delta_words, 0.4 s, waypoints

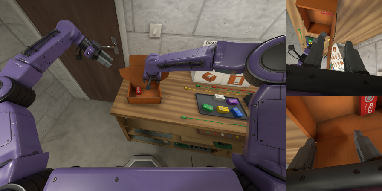R 53 442 462, 3 91 41, -100 0 9, 76. L -200 325 500, 67 74 0, 0 0 100, 40. Base. Head 0 52. Camera 558, 0 79 61, 100 0 0

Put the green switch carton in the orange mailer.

R right 169 near 44 tipnear 1 cw 11 L right 0 tipaway 0 B500500500 E501499
